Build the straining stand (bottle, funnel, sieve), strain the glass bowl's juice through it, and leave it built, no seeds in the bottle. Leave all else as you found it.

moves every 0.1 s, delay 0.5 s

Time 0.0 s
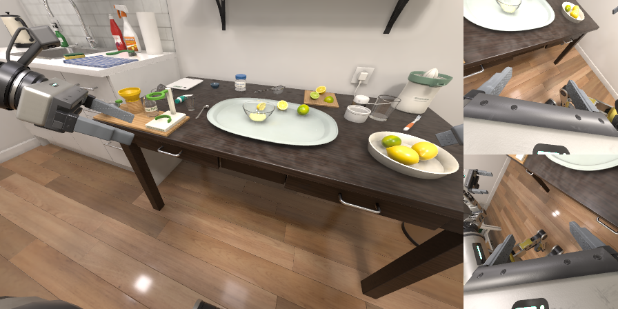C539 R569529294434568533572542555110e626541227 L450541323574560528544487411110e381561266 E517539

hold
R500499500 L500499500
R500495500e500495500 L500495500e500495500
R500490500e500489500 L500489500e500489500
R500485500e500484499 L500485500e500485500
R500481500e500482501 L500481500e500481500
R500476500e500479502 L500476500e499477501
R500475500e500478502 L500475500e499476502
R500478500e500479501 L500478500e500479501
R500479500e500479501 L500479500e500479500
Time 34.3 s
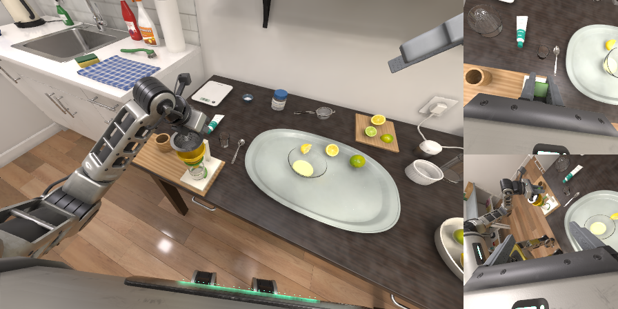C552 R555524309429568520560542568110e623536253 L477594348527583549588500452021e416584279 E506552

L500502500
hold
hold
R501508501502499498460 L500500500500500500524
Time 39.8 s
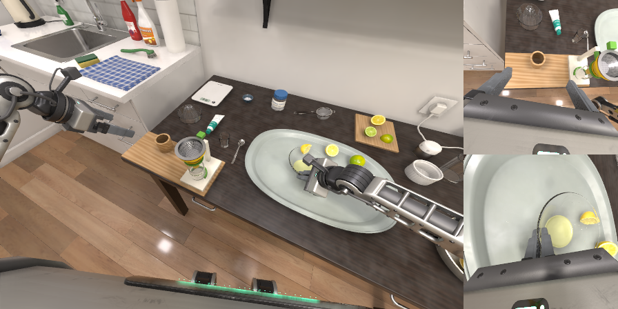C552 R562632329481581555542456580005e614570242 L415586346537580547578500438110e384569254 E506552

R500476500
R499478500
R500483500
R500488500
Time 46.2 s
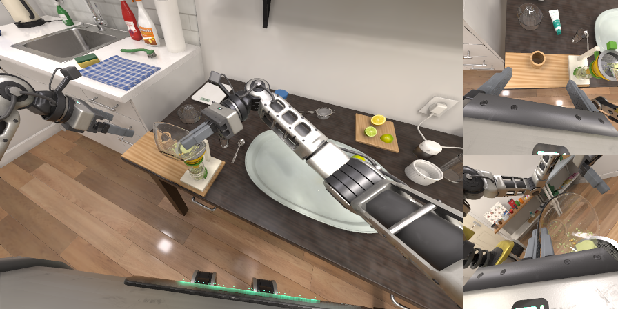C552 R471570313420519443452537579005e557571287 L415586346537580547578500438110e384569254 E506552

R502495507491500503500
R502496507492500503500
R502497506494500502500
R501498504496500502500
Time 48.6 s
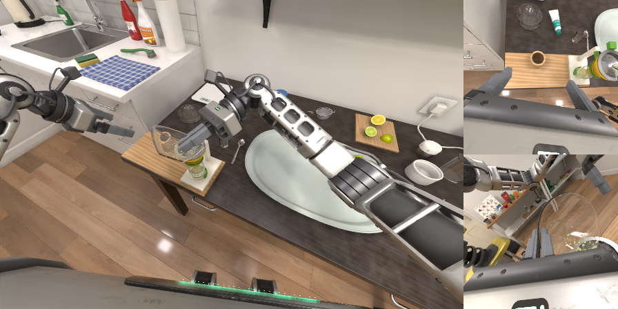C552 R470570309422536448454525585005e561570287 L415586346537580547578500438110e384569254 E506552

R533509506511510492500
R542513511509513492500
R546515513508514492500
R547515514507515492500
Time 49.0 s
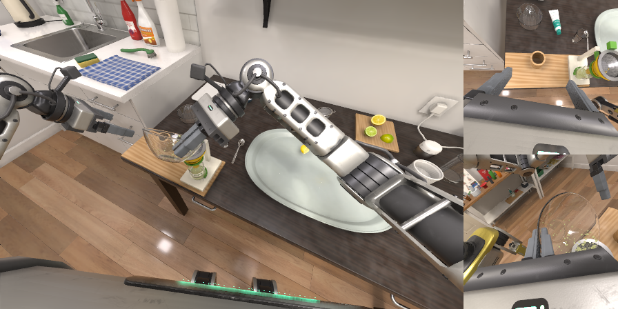C552 R471569304426555462458506591005e567568288 L415586346537580547578500438110e384569254 E506552

R548515514507515492500
R548516514507515492500
R548518514507515492500
R548520514507515492500
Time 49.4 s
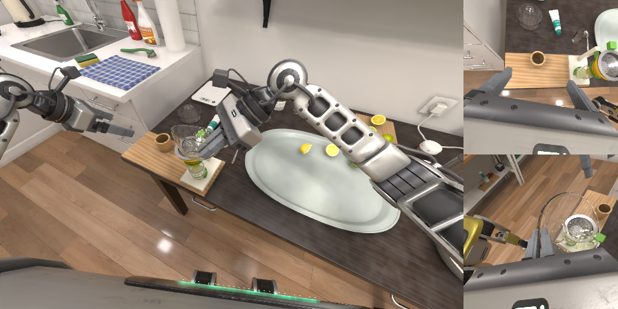C552 R487574308428568484476497597005e583567283 L415586346537580547578500438110e384569254 E506552

R549524514507515492500
R548527513508515491500
R547530513507514492500
R545532512507513492500
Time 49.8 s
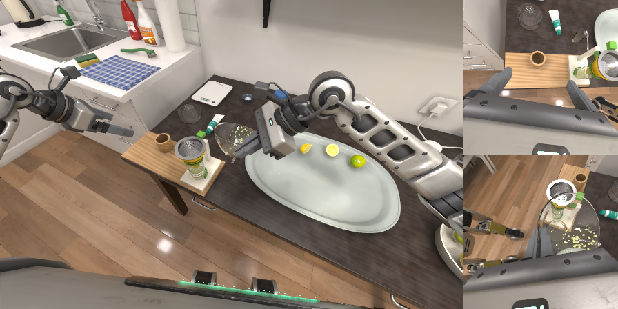C552 R508581314436576508497488599005e599565273 L415586346537580547578500438110e384569254 E506552

R544535512507513492500
R542537511506513493500
R541538511506513493500
R540537510506512493500
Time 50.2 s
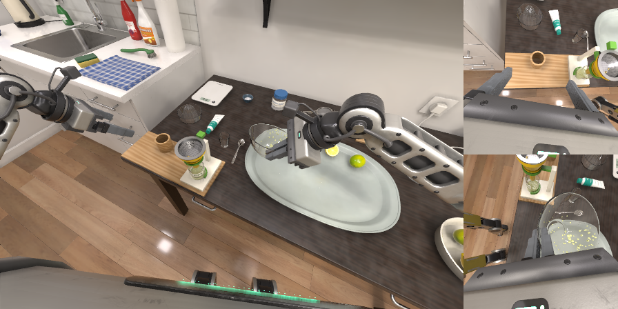C552 R529592320450582529517477596005e611564259 L415586346537580547578500438110e384569254 E506552

R536534508505511494500
R530530507505510495500
R521524505504507496500
R513520503502504498500
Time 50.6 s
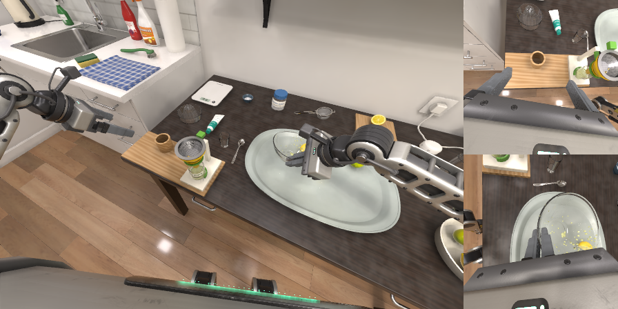C552 R547608325466583544532466588005e616564248 L415586346537580547578500438110e384569254 E506552

R506519502
R502519501
R500516500501500499500
R500513499
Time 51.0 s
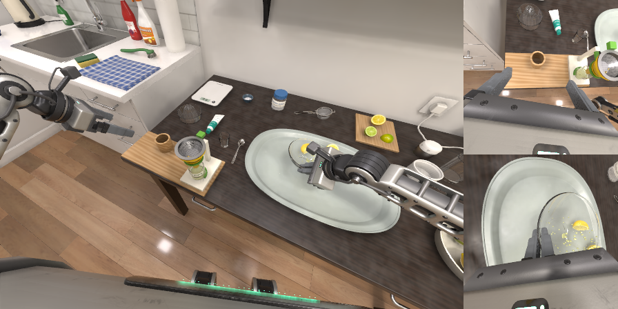C552 R560622328479582554541457581005e616566242 L415586346537580547578500438110e384569254 E506552

R500507499
R500502500
hold
hold
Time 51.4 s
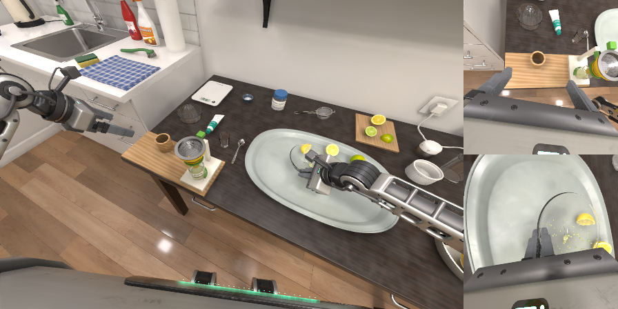C552 R562630329480581555542457580005e614569242 L415586346537580547578500438110e384569254 E506552

R500499500500500500540
hold
hold
hold
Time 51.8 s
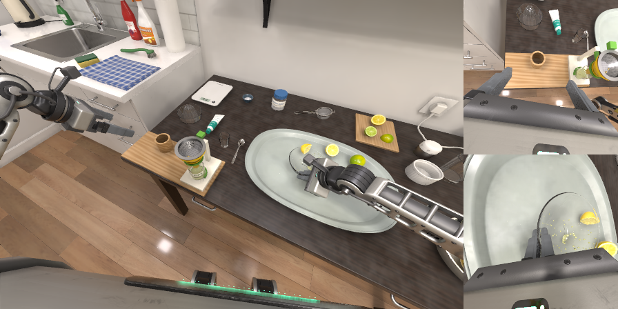C552 R562632328480581555541456580005e614570241 L415586346537580547578500438110e384569254 E506552

R500500499
R501494496
R503486491500500500540
R505478486500500500540
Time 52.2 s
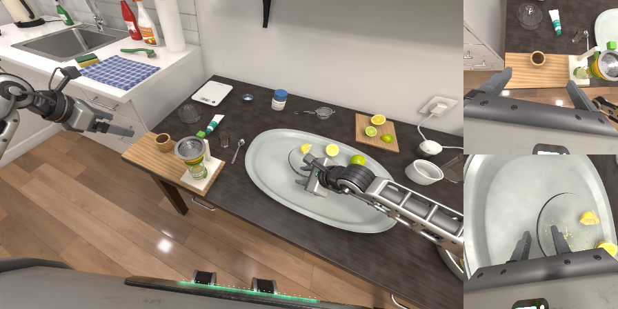C552 R562631328480581555541456580045e614569242 L415586346537580547578500438110e384569254 E506552

R506473484500500500540
R506466484500500500525
R505462485
R505462487
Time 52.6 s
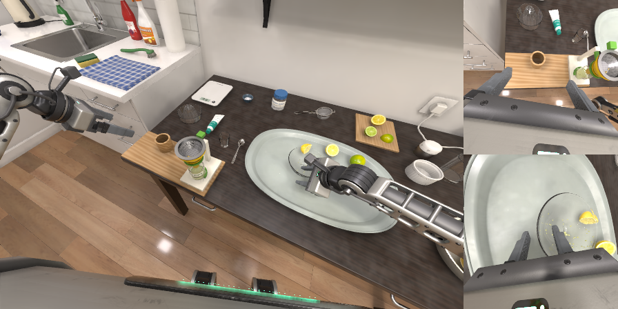C552 R563629327480581555541456580063e616568240 L415586346537580547578500438110e384569254 E506552

R504467489
R502477493
R501485496
R501493498
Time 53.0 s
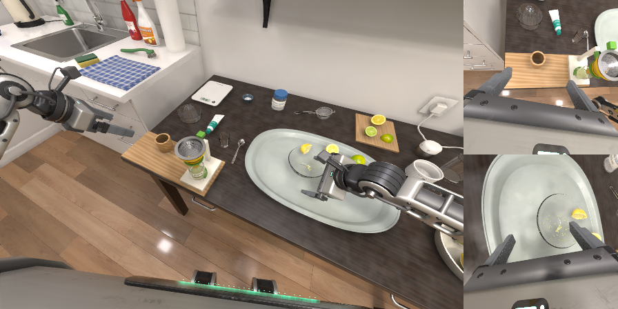C552 R565615320481581555542456580110e622558235 L415586346537580547578500438110e384569254 E506552

hold
hold
hold
hold
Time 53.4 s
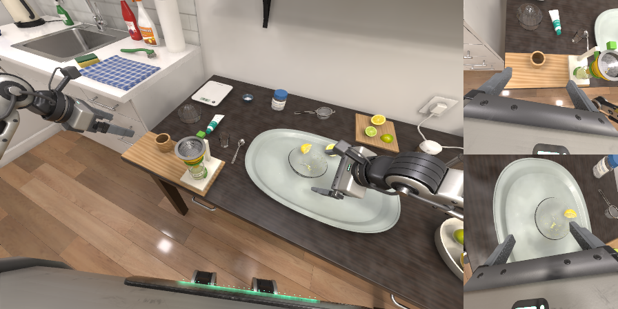C552 R566604316481581555542456580110e625550233 L415586346537580547578500438110e384569254 E506552

hold
hold
hold
hold
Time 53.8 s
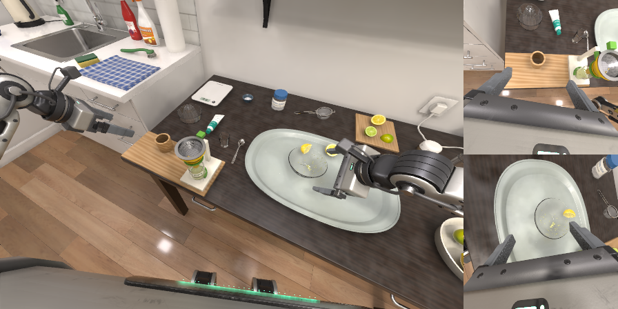C552 R566603316481581555542456580110e625550233 L415586346537580547578500438110e384569254 E506552

hold
hold
hold
hold
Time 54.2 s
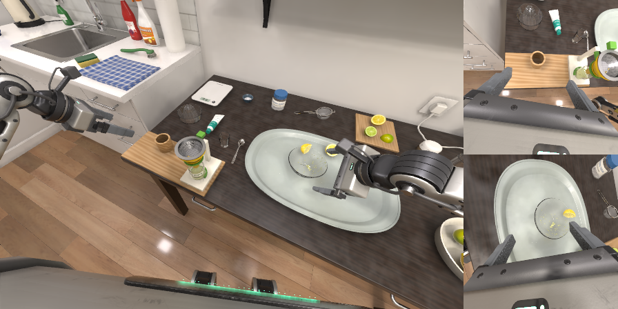C552 R566603316481581555542456580110e625550233 L415586346537580547578500438110e384569254 E506552

hold
hold
hold
hold
